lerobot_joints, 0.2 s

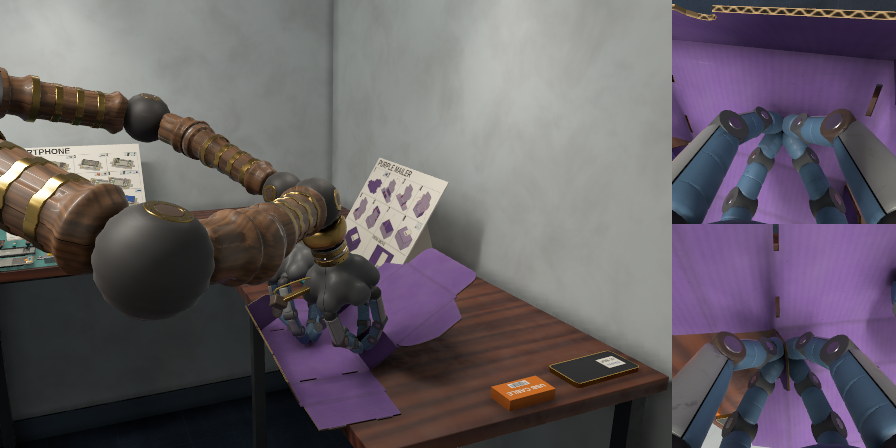R joints 56 72 -97 103 58 -70 15, 753 -257 64, 35 9 -93, 74 59 33, 5, tips 0 -12 177, 12 1 178, 1 13 178, -12 0 178. L joints 16 80 -105 81 88 -57 15, 720 -105 22, 4 -29 -95, -64 73 -25, 4, tips 0 11 177, 13 0 179, 0 -13 180, -11 -1 178. Torso joints 345. Base. Camera 259 -1126 538, 44 86 -25, 89 -45 1
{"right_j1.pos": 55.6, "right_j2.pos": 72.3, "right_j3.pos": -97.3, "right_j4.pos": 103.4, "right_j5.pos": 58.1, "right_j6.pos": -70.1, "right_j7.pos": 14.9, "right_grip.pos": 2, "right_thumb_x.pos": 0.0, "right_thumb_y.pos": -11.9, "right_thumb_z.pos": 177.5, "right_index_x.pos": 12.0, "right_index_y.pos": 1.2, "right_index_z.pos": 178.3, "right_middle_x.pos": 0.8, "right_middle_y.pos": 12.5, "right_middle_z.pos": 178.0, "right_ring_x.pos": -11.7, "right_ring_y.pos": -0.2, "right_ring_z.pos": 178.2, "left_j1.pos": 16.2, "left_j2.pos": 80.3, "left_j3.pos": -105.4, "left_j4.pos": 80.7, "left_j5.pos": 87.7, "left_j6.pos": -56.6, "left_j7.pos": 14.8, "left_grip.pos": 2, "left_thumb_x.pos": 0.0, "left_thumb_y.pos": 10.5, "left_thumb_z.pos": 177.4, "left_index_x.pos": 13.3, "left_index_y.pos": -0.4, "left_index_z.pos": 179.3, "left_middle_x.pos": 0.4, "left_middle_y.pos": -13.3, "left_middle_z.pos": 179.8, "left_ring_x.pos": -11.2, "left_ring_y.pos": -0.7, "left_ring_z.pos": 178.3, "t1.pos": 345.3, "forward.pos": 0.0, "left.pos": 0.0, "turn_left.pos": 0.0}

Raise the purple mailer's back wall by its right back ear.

{"right_j1.pos": 55.9, "right_j2.pos": 70.2, "right_j3.pos": -99.3, "right_j4.pos": 107.4, "right_j5.pos": 49.4, "right_j6.pos": -72.4, "right_j7.pos": 25.2, "right_grip.pos": 0, "right_thumb_x.pos": 0.0, "right_thumb_y.pos": -4.0, "right_thumb_z.pos": 172.8, "right_index_x.pos": -0.8, "right_index_y.pos": -2.0, "right_index_z.pos": 170.4, "right_middle_x.pos": -0.6, "right_middle_y.pos": -0.9, "right_middle_z.pos": 169.7, "right_ring_x.pos": 1.1, "right_ring_y.pos": 2.6, "right_ring_z.pos": 170.5, "left_j1.pos": 15.8, "left_j2.pos": 79.0, "left_j3.pos": -106.0, "left_j4.pos": 79.3, "left_j5.pos": 87.3, "left_j6.pos": -55.7, "left_j7.pos": 13.9, "left_grip.pos": 11, "left_thumb_x.pos": 0.0, "left_thumb_y.pos": 28.9, "left_thumb_z.pos": 186.2, "left_index_x.pos": 11.3, "left_index_y.pos": -0.4, "left_index_z.pos": 178.9, "left_middle_x.pos": -0.4, "left_middle_y.pos": -11.4, "left_middle_z.pos": 179.4, "left_ring_x.pos": -19.1, "left_ring_y.pos": 4.3, "left_ring_z.pos": 182.2, "t1.pos": 343.9, "forward.pos": 0.0, "left.pos": 0.1, "turn_left.pos": 0.0}
